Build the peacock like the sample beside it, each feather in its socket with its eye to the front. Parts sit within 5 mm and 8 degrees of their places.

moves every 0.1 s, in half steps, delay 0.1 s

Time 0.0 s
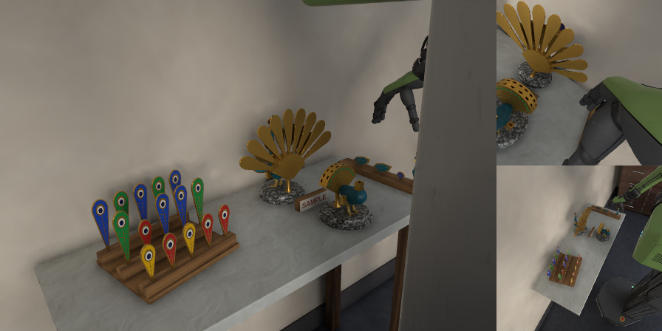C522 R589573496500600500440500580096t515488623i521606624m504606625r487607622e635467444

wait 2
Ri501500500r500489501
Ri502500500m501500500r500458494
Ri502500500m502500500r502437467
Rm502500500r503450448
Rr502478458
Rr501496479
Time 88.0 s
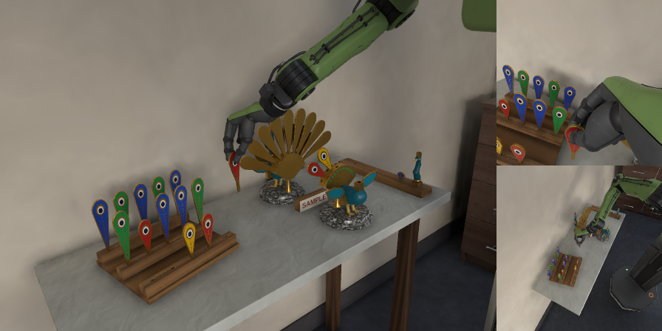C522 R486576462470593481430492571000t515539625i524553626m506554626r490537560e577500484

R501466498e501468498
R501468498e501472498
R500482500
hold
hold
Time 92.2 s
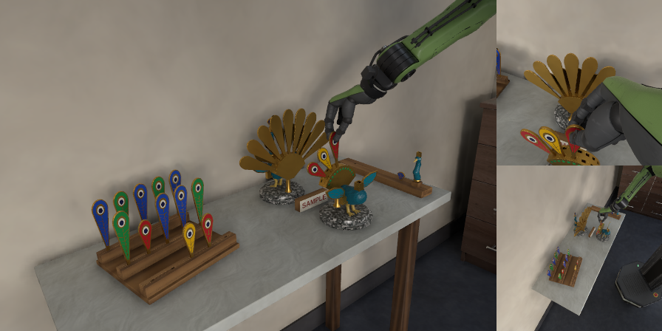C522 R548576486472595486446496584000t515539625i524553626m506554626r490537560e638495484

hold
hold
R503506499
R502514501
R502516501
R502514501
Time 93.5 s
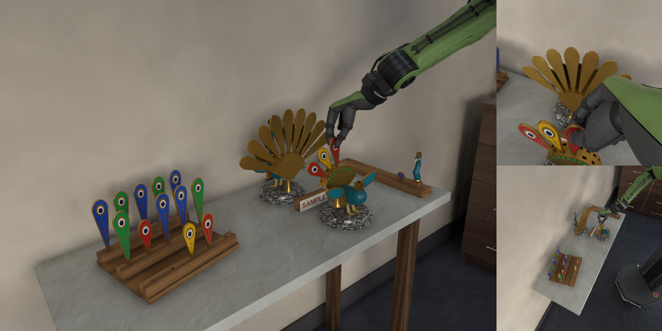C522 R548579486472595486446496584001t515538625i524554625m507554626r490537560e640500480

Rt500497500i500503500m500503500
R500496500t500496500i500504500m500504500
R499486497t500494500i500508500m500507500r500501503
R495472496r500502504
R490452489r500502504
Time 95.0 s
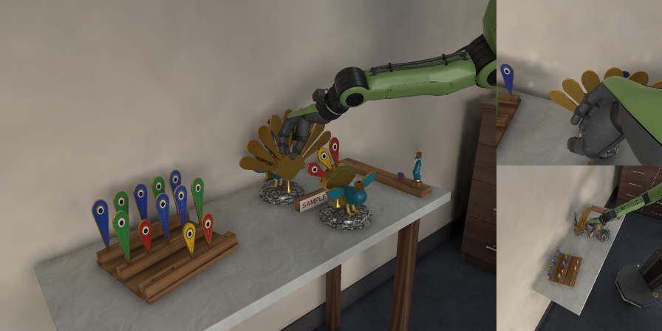C522 R513585478463592489449490586018t515531625i523563625m507563626r490540566e615536451

R397524431495486502500
R397520427494484504500
R399516421496482505500
R403510418496482505500
R407508418497482503500
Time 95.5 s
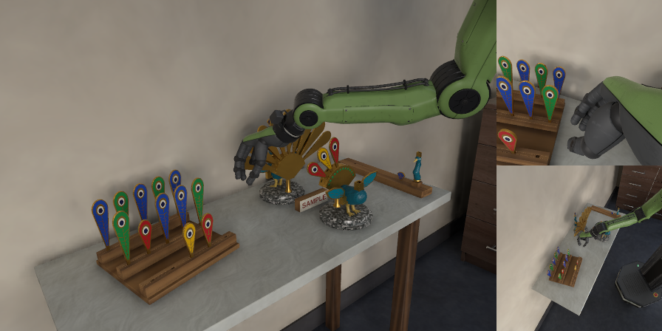C522 R487591459463591479438493578018t515531625i523563625m507563626r490540566e590541434

R417512425497484503500
R434516436498486504500
R460524461499490502500
R483526484
R497518497
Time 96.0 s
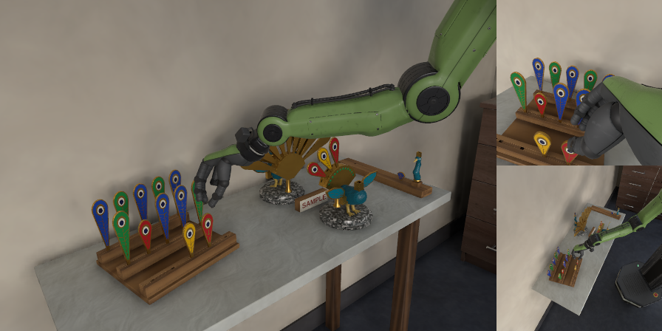C522 R470596443465590473429493570018t515531625i523563625m507563626r490540566e575538426

R500506500499500502500
hold
hold
R503510499
R504522500502498501500
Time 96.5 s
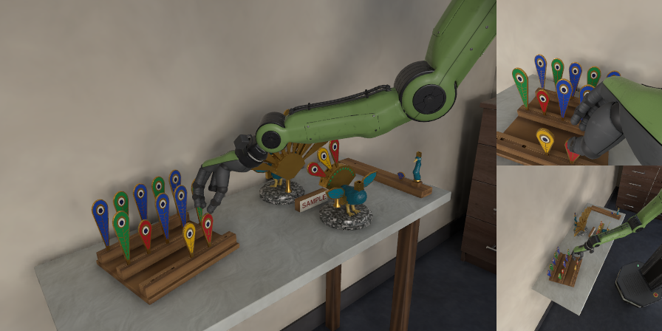C522 R470597443464589473429493570018t515531625i523563625m507563626r490540566e575538426

R502532501
R499534502
R499528502
R499520502
R500510500
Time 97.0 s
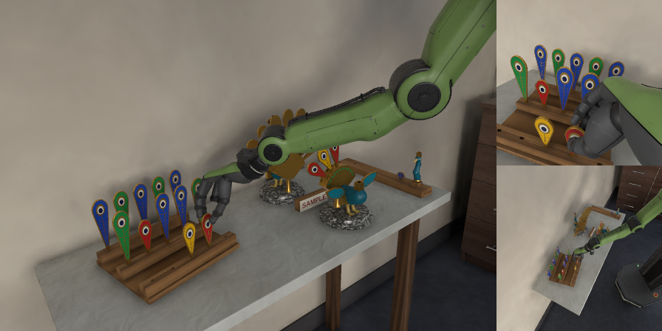C522 R470605443464589473428492569018t515530625i523563625m507563626r490540566e572536426

hold
R500500500
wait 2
Rt500505500i500496500m500495500
Rt500506500m500494500
Rt500506500i500495500m500494500
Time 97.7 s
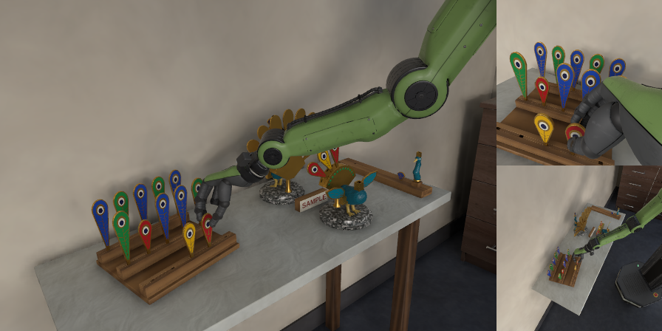C522 R470606443464589473428492569011t515534625i523560625m507559626r490540566e572536426

Rt500505500i500495500m500494499
Rt500505500i500495500m500494500
Rt500505500i500495500m500495500
Rt500501500i500495500m500500499
Rt500505498i500499499m499497498
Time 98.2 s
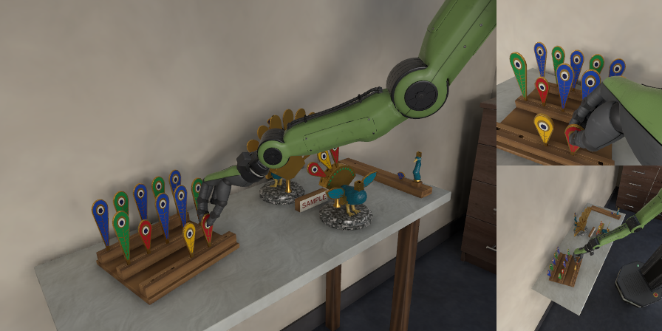C522 R470606443464589473428492569001t515538625i524555626m507554627r490540566e572536426

Rt501510496i499498498m499495497r500500499
Rt501514495i499497498m499493497r500500497
Rt501512496
Ri499495498r500500497
Rr500500497
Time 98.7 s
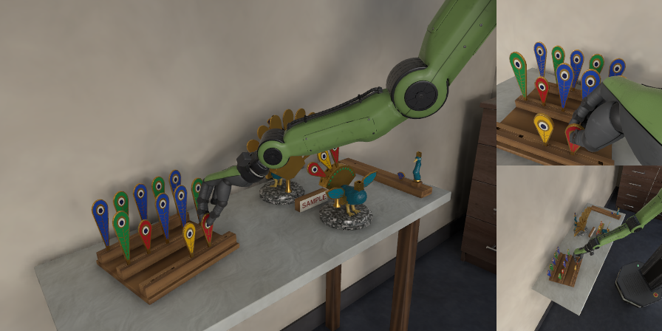C522 R470606443464589473428492569000t515539624i524554625m506554625r490540562e572536426

hold
Rr500500497
Rr500498499
Rm500495498
hold
Rr500499500
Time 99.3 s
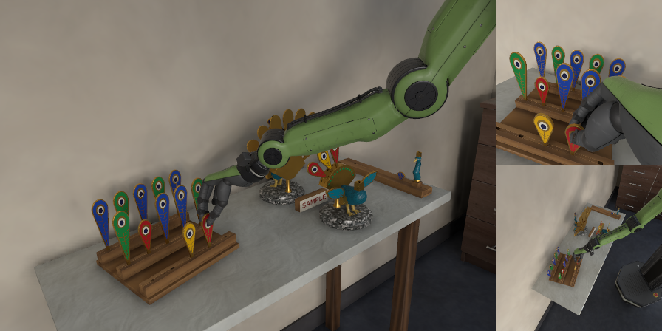C522 R470606443464589473428492569000t515539624i523554625m506554626r490538560e572536426

Rr500499501
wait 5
R500490500
R502478501
R502468501
R504466500
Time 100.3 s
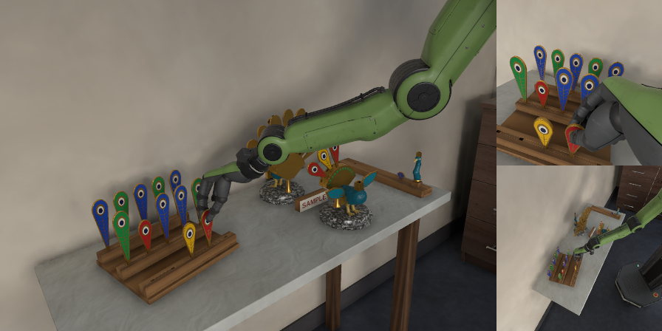C522 R470602443464589473428492569000t515539624i523554625m506554626r490537561e574537426

R513462510499504502500
R530464526499508502500
R552470551500512504500
R574474570500516509500
R590476579500518511500
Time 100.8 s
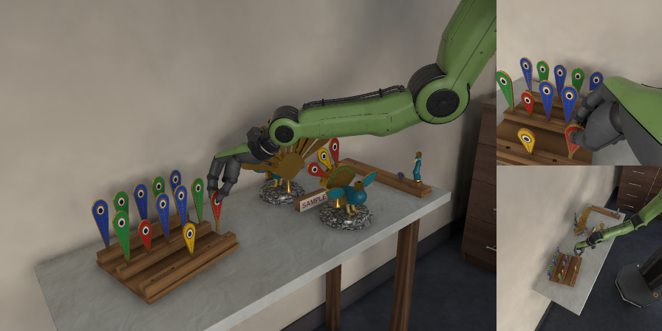C522 R480593453459588477435489575000t515539624i523554625m506554626r490537561e588541432

R594474580501516513500
R595468578500514515500
R595460572499510517500
R595450568496506520500
R590440563493500521500
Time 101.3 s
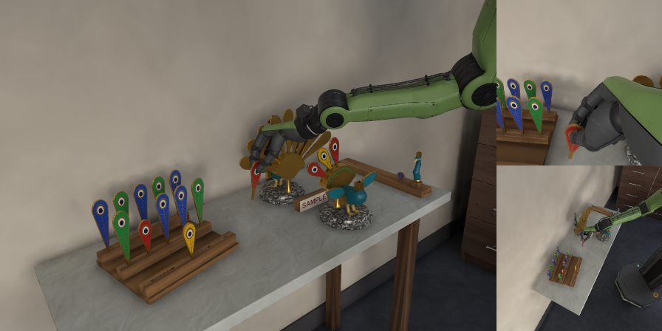C522 R504584473444581480445482582000t515540624i523554625m506554626r490537561e616536451

R576430557489496521500
R554426552485490520500
R529426550484490517500
R509432545485490513500
R496446535490492509500
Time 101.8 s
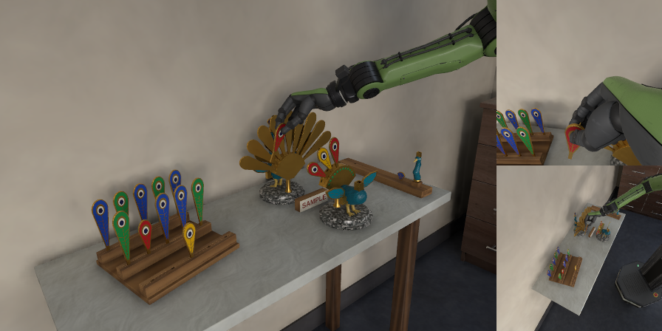C522 R516565486435568467442483580000t515540624i523554625m506554626r490537561e631513476

R494462524493494506500
R497480512
hold
R500500500
hold
B499500500
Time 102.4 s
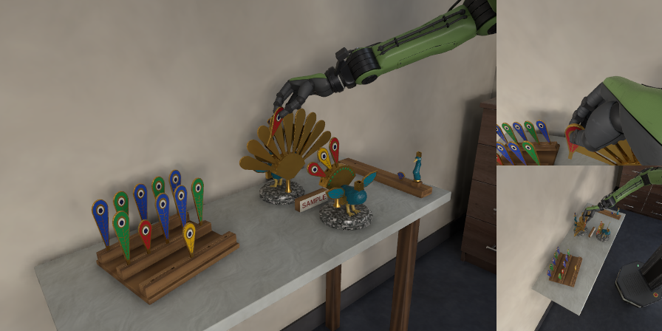C522 R515559489434565463440484579000t515540624i523554625m506554626r490537561e630507480

B490500501
B475500504
B460499513
B451498521
B452498519
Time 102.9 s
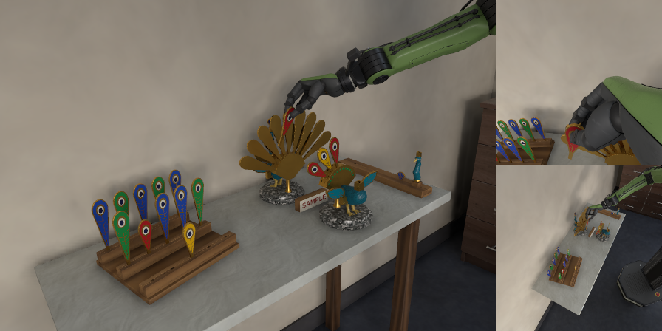C522 R530559488434565463441484579000t515540624i523554625m506554626r490537561e644507478

B462498516
B478498513
hold
hold
hold
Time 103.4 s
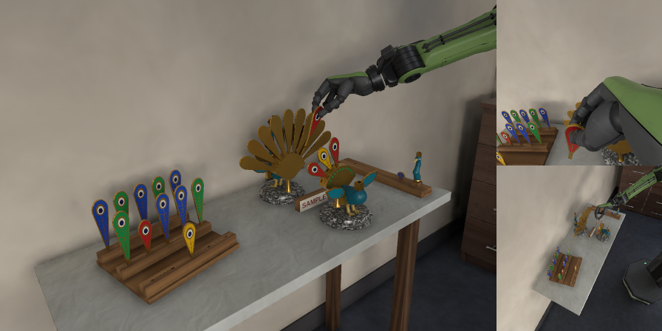C522 R537559483435565461438484577000t515540624i523554625m506554626r490537561e651507477

hold
hold
hold
hold
hold
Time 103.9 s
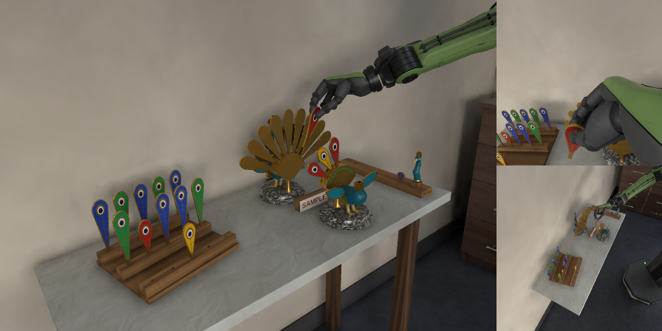C522 R537559483435565461438484577000t515540624i523554625m506554626r490537561e651507477

hold
hold
R511494496499498497500 B500500500
R519490491497496492500
R529488489494496484500
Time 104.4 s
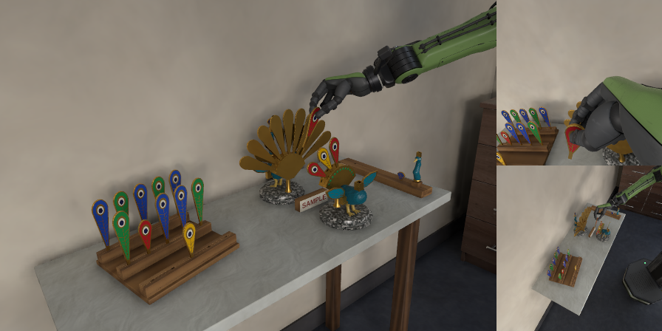C522 R538559483436566460437486577000t515540624i523554625m506554626r490537561e652503479

R537488486493494477500
R543494486496496470500
R545504491498498464500
R548520510502502466500
R548534530506504472500
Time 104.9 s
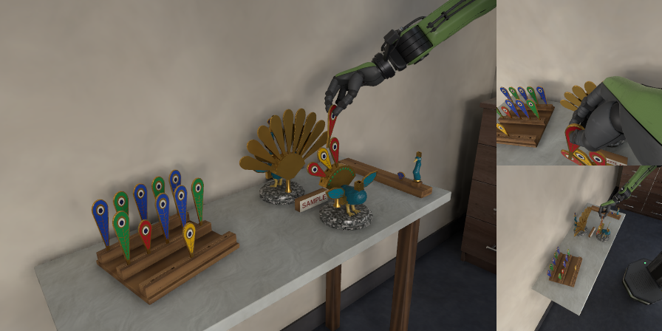C522 R549559480455578456434504575000t515539624i523554625m506554626r490537561e646477490

R543544551508508486500
R536544564511510500500
R525542552509508508500
R517538531509506508500
R507530509508504508500
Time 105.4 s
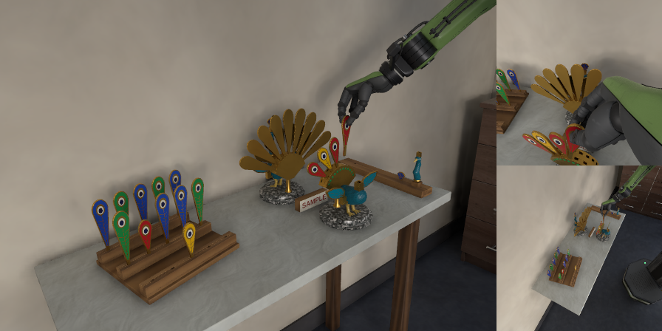C522 R558570493456583465440502580000t515540624i523554625m506554626r490537561e653487486

R498522499505502504500
R497512497
hold
R500500500500500500500
hold
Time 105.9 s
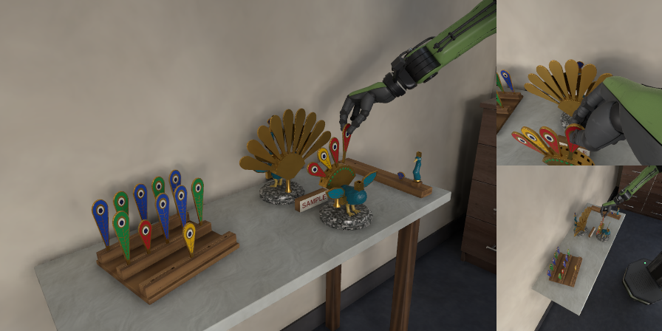C522 R558574494453583469441497581000t515540624i523554625m506554626r490537561e656494483

hold
hold
R496502498502500501500
R496506498
R499508497502502501500
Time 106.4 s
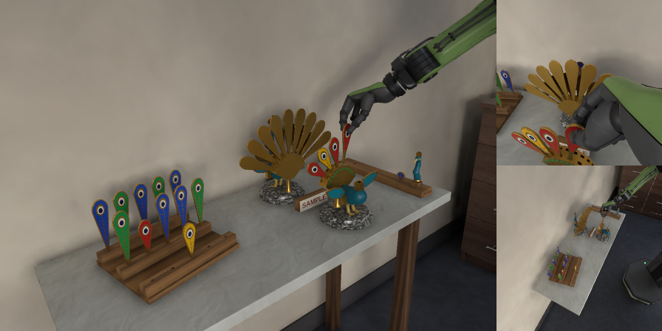C522 R558574493453583469441496581000t515540624i523554625m506554626r490537561e656495482

R500510496502502501500
R500508496
R500508496501500503500
hold
R500502500
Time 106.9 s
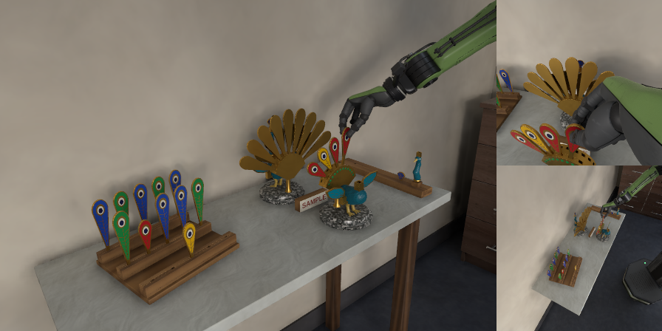C522 R558576493452582470442495581000t515540624i523554625m506554626r490537561e657499480

hold
hold
R500506500499500502500
R503512499498502504500
R501516498
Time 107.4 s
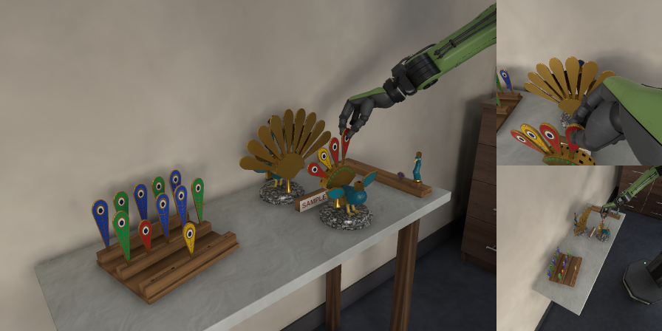C522 R558578493451582470442495581000t515540624i523554625m506554626r490537561e657501479

R500516496501502503500
hold
hold
hold
hold
hold
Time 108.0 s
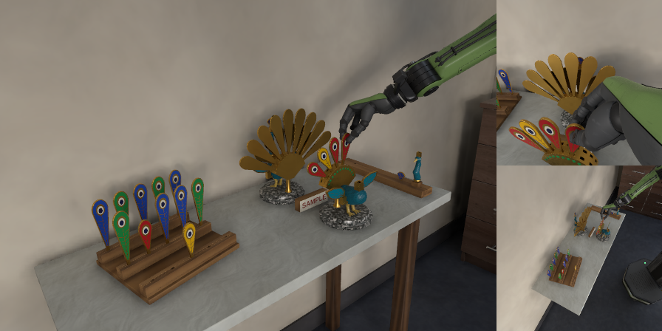C522 R558580493450581471443494582000t515540624i523554625m506554626r490537561e658504477

R501502498
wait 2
R499500497t501508497i499496498m500496498r500499500
Rt500503499i500499499m500499499
Rt500499500i500501500m500501500r500501500
Rt500498500i500502500m500502500r500501500
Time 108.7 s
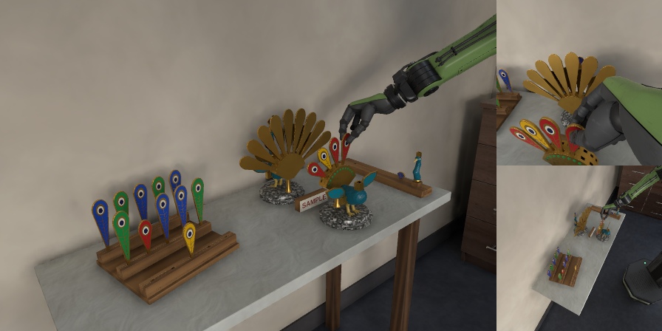C522 R558580492450581471443494582002t515538624i524556625m507555626r490537560e658504477

Rt500497500i500503500m500503500
R500498500t500496500i500504500m500504500
R502488501498498499500t500494500i500506501m500507500r500501503
R504476502497498497500t500495500r500502504
R505462504497498492500r500502504
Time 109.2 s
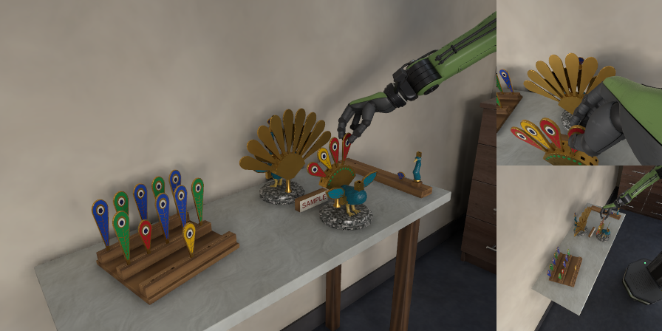C522 R558578492451582469442496581015t515532624i524562625m507562626r490539563e657500479

R502458510500500489500
R499468528509508489500r500501502
R496482549522518490500
R497498557528524490500
R501510557528524490500
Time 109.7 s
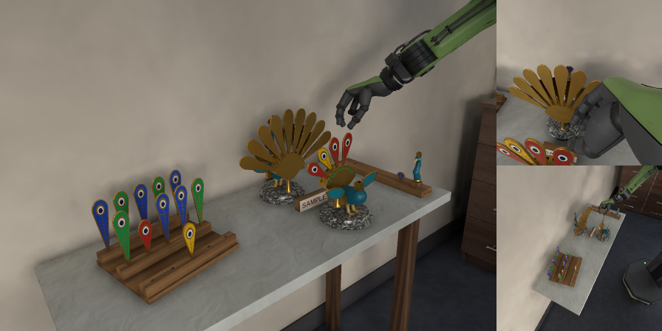C522 R558571502456589484450491586017t515531624i524563626m507563626r490540566e654492484

R504522550525524487500
R506526542522524484500
R503520528515520485500
R503512519510514487500
hold
